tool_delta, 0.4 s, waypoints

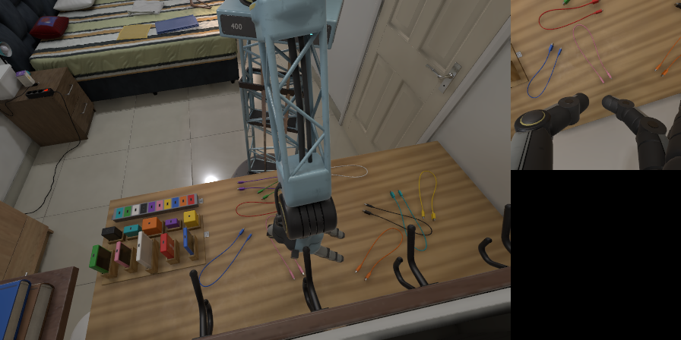R 76 659 239, 2 98 19, 98 2 -20, 18, tips 0 -22 176, 30 122 159, 0 19 178, -30 122 159. Camera 1016, -3 81 58, 100 4 0

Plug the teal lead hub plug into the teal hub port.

R538638517501511492501t500499500i500503497m500500500r500503497
